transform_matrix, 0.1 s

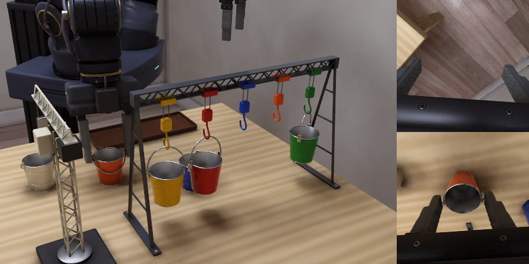R 370 -564 56, 11 -14 -98, 75 66 -1, 57. L 442 -63 157, 0 0 -100, 0 100 0, 110. Camera 724 -1144 426, -29 85 -44, 94 33 2
right matrix: -0.647 0.755 0.109 0.370 0.742 0.656 -0.138 -0.564 -0.176 -0.008 -0.984 0.056; gripper: 0.057
left matrix: -1.000 -0.001 -0.001 0.442 -0.001 1.000 0.001 -0.063 0.001 0.001 -1.000 0.157; gripper: 0.110

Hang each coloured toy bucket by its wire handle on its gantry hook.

right matrix: -0.648 0.754 0.110 0.370 0.741 0.657 -0.139 -0.564 -0.177 -0.009 -0.984 0.056; gripper: 0.054
left matrix: -1.000 -0.001 -0.001 0.442 -0.001 1.000 0.000 -0.063 0.001 0.000 -1.000 0.157
